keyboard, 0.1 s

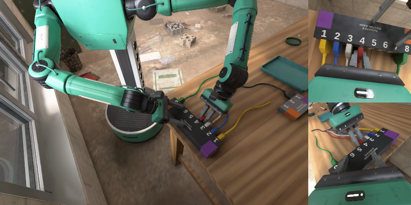R 61 543 356, 86 51 -2, -2 0 -100, 74. L 155 576 350, -42 86 -29, -57 0 82, 14. Camera 603, -7 78 62, 100 9 0

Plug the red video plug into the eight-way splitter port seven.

R> d3 w2 L> d1 w8 x14
